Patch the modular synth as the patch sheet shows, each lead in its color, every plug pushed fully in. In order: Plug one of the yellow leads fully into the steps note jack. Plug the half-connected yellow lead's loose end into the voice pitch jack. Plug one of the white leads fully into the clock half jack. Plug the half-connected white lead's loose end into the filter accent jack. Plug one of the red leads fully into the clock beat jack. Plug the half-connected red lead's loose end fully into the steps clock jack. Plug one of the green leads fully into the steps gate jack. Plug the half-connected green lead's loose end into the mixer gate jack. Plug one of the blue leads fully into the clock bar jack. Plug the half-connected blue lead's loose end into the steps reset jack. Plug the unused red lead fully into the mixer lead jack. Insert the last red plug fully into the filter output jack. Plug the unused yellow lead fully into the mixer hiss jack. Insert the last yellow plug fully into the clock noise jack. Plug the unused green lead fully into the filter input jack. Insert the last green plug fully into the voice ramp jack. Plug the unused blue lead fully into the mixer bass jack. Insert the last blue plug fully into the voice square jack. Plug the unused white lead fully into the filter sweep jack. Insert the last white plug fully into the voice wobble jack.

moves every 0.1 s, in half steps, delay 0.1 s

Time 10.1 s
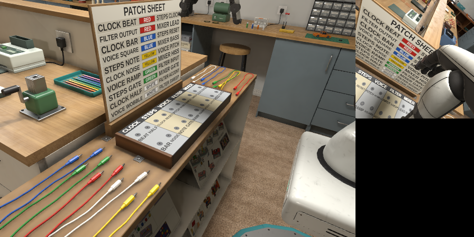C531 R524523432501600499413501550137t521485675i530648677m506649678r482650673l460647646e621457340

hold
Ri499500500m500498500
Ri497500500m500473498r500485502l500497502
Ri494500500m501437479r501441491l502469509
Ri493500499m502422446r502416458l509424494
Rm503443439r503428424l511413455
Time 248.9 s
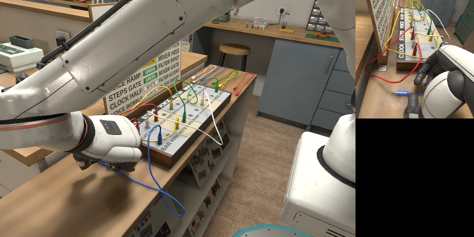C531 R462599361474591533579501562010t524545654i525589656m509562606r486557594l470555585e543488337

R491524520501504501500
R494522511500502500500
R497520506
R499518504500500500500
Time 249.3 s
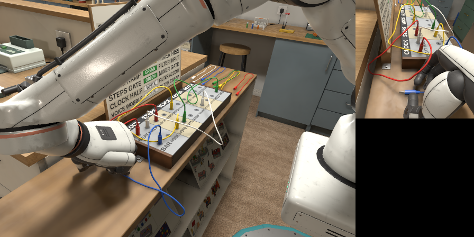C531 R460604365474591534580501559010t524545654i525589656m509562606r486557594l470555585e539493338

R503512503
R501502501500500500500
hold
hold
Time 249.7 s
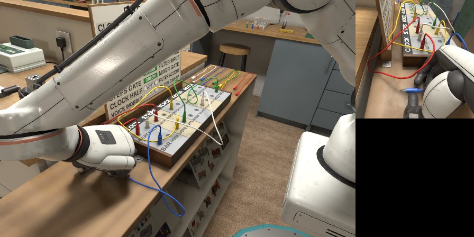C531 R460607365475591534581500559009t524545654i525589656m509562606r486557594l470555585e538495338

Rt500502500i500498500
R503498500t500504500i500496500
hold
Rt500503500i501495500
Rt500503500i501495500
hold
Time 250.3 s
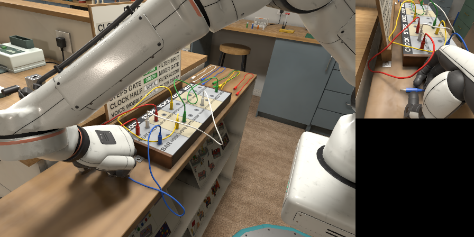C531 R460607365475591534580500559004t525548654i525585656m509562606r486557594l470555585e538495338

Rt500503500i500495500
Rt500503500i500495500
Rt500503500i500495500
Rt500499500i500499500
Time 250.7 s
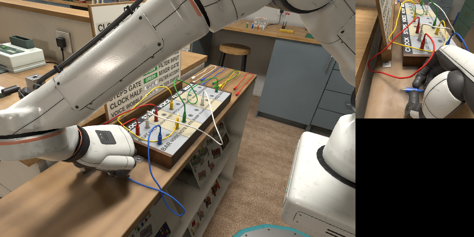C531 R460607365475591534580500559000t525551655i526580657m509562606r486557594l470555585e538495338

Rt500501499i500498499m500500498r500500498l500500499
Rt500502498i500497498m500499495r500500496l501500496
Rr500500496
R501494501t500504499i500496499m500500495r500500496l501501496
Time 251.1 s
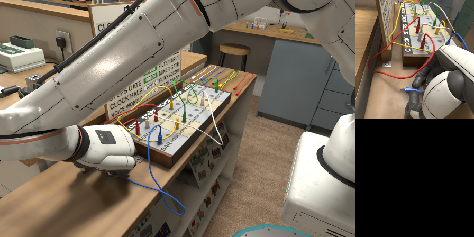C531 R460607365475591534580500559000t525552654i526578656m509561602r486557591l470555582e538495338

R503488500m500500495r500500496l501501496
R503484500r500500496
R504482499t501504498i501496498m500500496r500501496l500501497
R506478497m500500496r500501496l500501497
